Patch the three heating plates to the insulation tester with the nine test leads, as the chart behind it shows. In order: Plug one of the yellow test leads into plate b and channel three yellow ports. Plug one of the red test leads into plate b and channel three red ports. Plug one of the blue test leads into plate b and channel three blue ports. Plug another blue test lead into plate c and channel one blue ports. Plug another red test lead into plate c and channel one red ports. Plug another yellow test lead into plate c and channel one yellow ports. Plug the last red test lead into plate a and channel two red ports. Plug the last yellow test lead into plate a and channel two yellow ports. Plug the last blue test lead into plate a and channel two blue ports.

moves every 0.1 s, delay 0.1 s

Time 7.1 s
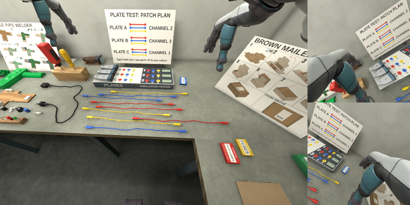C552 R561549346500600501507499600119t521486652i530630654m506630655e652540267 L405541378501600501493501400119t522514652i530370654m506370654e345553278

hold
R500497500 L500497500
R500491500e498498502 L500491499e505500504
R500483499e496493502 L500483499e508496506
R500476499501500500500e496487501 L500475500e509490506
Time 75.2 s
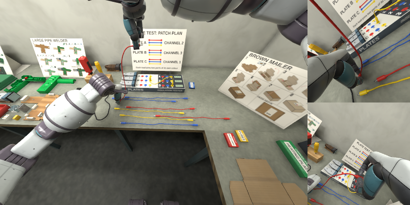C552 R484548368504600506506493600000t523544632i528568636m509556579e594511317 L442634363489599494503494400000t521456654i524426655m508446593e365611267

Lt501494498i501507498m500500499
Lt501488495i502513495m501501496
Lt502484494i503516494
Lm500500496
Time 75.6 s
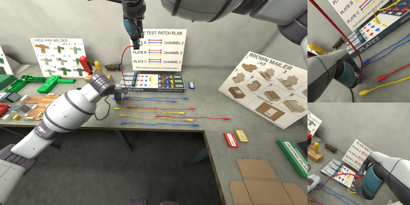C552 R484548368504600506506493600000t523544632i528568636m509556579e594511317 L442634363489599494503494400000t521455653i524429654m509446589e365611267

Lt502484495m500500496
R503504500 L500497500m500500496
R512516498 L500489500m500500496
R523529497 L500479500
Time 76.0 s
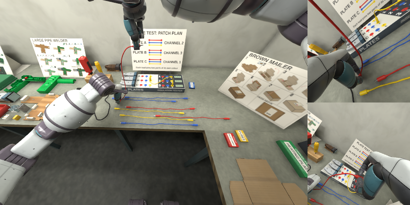C552 R487552367505600507506493600000t523544632i528568636m509556579e596512316 L442632363490599494503494400000t521455653i525429655m509446584e366611267

R532540496e532521491 L502473500m500500496
R535543496e534522488 L504470500500501499500
R536546494e536526486 L508471501500501497500
R535546494e537526484 L512473501499502494500m500499498
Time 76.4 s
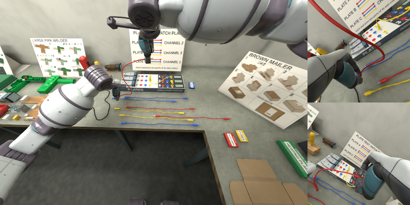C552 R499567365504600507506493600000t523544632i528568636m509556579e609521312 L444622363491599495502495400000t521455653i525429655m509446581e366608271

R535547495 L517477501499502491500
R535546496 L521480501499503490500
R536546495e532526480 L523483501500503489500
R536546495e532523478 L524483501500503488500
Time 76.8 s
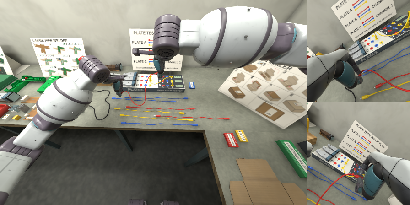C552 R513586363505600507506493600000t523544632i528568636m509556579e622532304 L452613363504600494497494400000t521455653i525429655m509445579e370609275

R536546495e532524476 L524484501500503487500
R535546495e531523475 L523484501499504488500
R535546495e530522474 L524485501499504488500
R535546495e527520474 L524484501500503488500
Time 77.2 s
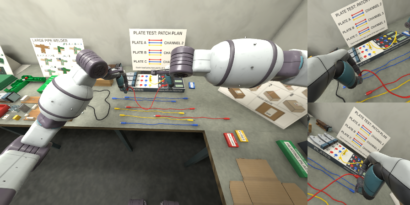C552 R529607361505600507506493600000t523544632i528568636m509556579e634541294 L464606363522597492491493401000t521454653i525429655m509445579e374612277

R536546495e527521472 L524485501500503488500
R536545495500500501500e525520471 L524484501500503488500t504484495m500499499
R535546494e522519472 L524485501499504488500
R534545495e520517473 L524485500500504488500
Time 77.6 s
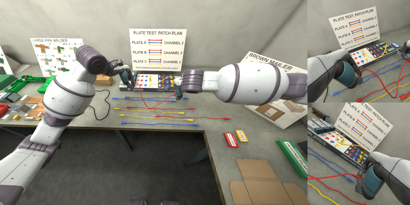C552 R543625358504600506506493600000t523544632i528568636m509556579e643549283 L474599363537592489485494401000t522454653i525429655m509444578e380615279

R530544496e515517477 L522486501500503488500
R523541497e510515483 L519488501500502490500
R513535498 L516491501500502492500
R505526499 L511493500500502494500
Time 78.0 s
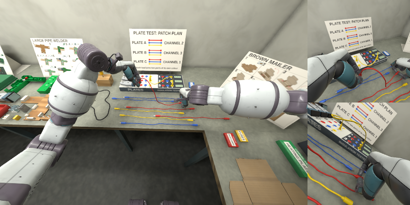C552 R551641357504600506506493600000t523544632i528568636m509556579e647556276 L482594363548587488481497402000t522454653i525429655m509444578e386618281

R500514500 L505496500
hold
L500500500500500499500
hold
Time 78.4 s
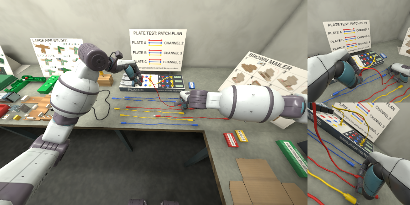C552 R551643357504600507506493600000t523544632i528568635m509556579e647558276 L483594363550586487480497402000t522454653i525429655m509444578e387619281

hold
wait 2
Rt502507497i501494496m500499504
Rt501498500i499505499m500500507
R500502500t501494501i498511500m500499512
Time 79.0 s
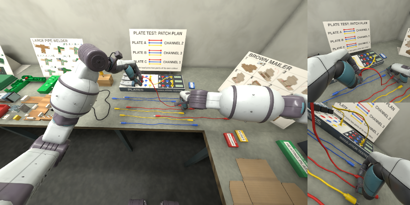C552 R551643357504600507506493600000t523544632i527568635m509555581e647558275 L483594363550585487480497402000t522454653i525429655m509444578e387619281

Rt501493501i498511500m500498507
Rt501493502i499509501m500500506
Rt501494502i499506501
hold
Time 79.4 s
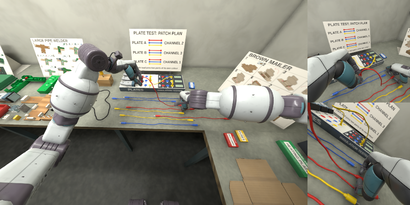C552 R551643357504600507506493600009t524538632i526580635m509554592e647558275 L483594363550585487480497402000t522454653i525429655m509444578e387619281

R503497499i499503500
R511485499t500502500i500497499
R519473499t500508497i501492497m500499496e514482485
R522468500t501514494i502487495
